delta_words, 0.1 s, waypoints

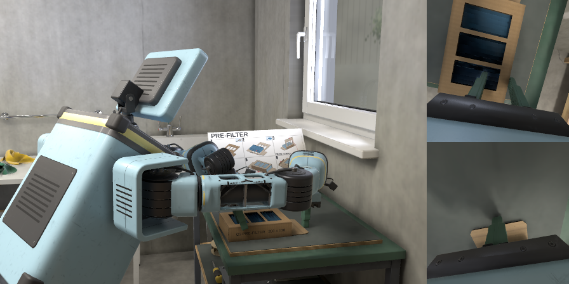R 299 508 1278, -3 100 0, 21 1 -98, 0. L 82 467 1192, 32 94 8, 20 2 -98, 46. Base. Camera 1294, 0 17 98, 100 1 0

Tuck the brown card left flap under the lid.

R left 4 up 1 tipleft 1 L down 16 away 2 tipnear 1 tipleft 1 close 3 B500500500
